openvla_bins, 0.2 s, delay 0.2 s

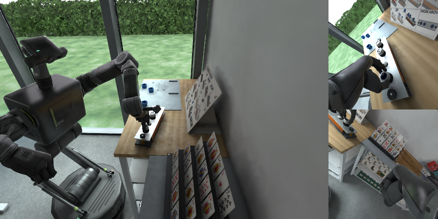R -387 223 566, 2 83 55, 100 -2 -1, 0, tips 21 44 80, 17 48 125, 6 43 74, -10 40 66, -22 39 59. L -100 88 897, 3 83 55, -11 55 -83, 27, tips 15 -26 124, 24 -68 125, 6 -68 125, -10 -40 65, -21 -39 59. Base. Camera 654, -3 -83 -55

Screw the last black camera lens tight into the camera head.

128 128 128 128 128 128 0 128 128 128 128 128 128 128 128 128 128 128 128 128 128 128 128 128 128 128 181 164 24 128 126 128 128 129 128 128 129 128 128 128 126 128 128 127 128 128 128
